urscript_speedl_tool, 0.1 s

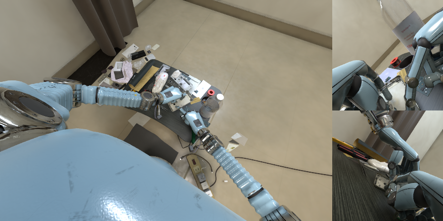R 107 660 209, -20 96 19, -34 -25 91, 0, tips 34 119 86, 32 167 127, 6 63 69, -9 58 62, -21 58 56. L 79 624 313, 14 98 11, -87 18 -46, 0, tips 17 -71 126, 16 -107 127, 7 -68 81, -9 -63 72, -20 -61 62. Camera 925, 0 93 36, 100 0 0

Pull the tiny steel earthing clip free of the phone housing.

speedl(in_tool([0.000, 0.000, 0.000, 0.00, 0.00, 0.00]), a=5) # right
rq_move(255) # right
set_thumb([0.000, 0.000, 0.000]) # right
set_index([0.009, -0.003, 0.002]) # right
set_middle([0.000, 0.000, 0.000]) # right
set_ring([0.000, 0.000, 0.000]) # right
set_little([0.000, 0.000, 0.000]) # right
speedl(in_tool([-0.001, -0.001, 0.011, 0.00, 0.00, 0.00]), a=5) # left
rq_move(255) # left
set_thumb([0.000, 0.000, 0.000]) # left
set_index([0.000, 0.000, 0.000]) # left
set_middle([0.000, 0.000, 0.000]) # left
set_ring([0.000, 0.000, 0.000]) # left
set_little([0.000, 0.000, 0.000]) # left
